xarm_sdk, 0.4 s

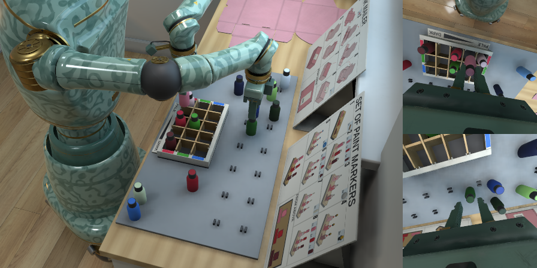R 605 -23 108, 0 0 -100, 0 100 0, 36. L 400 -23 144, 0 0 -100, 0 100 0, 20. Base. Camera 718 -927 983, -19 65 -74, 96 28 -1
right.set_servo_cartesian([605.3, -23.0, 108.2, 179.7, -0.2, 179.8])
right.set_gripper_position(275)
left.set_servo_cartesian([399.8, -23.3, 143.9, 180.0, -0.1, 180.0])
left.set_gripper_position(153)
base.move(0.0, 0.0, 0.0)

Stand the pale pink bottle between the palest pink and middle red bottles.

right.set_servo_cartesian([605.0, -23.0, 107.5, 179.7, -0.1, 179.8])
left.set_servo_cartesian([400.1, -24.1, 129.4, 180.2, -0.2, 179.9])
left.set_gripper_position(122)
base.move(0.1, 0.0, 0.0)
